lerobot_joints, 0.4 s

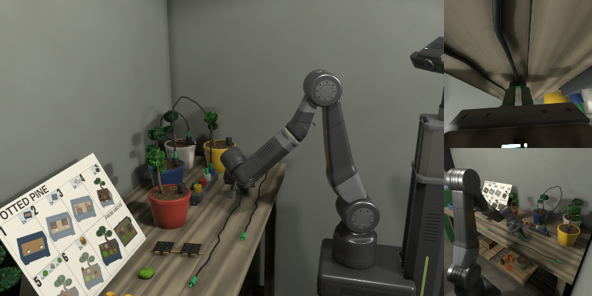R joints -16 25 107 -45 70 -48, 458 -86 20, -1 -69 -73, 100 -3 1, 11. Torso joints 258. Base. Camera 131 1424 692, 25 -92 -32, -97 -26 -1
{"j1.pos": -16.2, "j2.pos": 25.3, "j3.pos": 107.0, "j4.pos": -44.5, "j5.pos": 70.1, "j6.pos": -47.7, "grip.pos": 10, "t1.pos": 257.8, "forward.pos": 0.0, "left.pos": 0.0, "turn_left.pos": 0.0}

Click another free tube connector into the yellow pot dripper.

{"j1.pos": -9.5, "j2.pos": 19.1, "j3.pos": 101.6, "j4.pos": -34.4, "j5.pos": 67.7, "j6.pos": -51.6, "grip.pos": 0, "t1.pos": 257.8, "forward.pos": 0.0, "left.pos": 0.1, "turn_left.pos": 0.0}
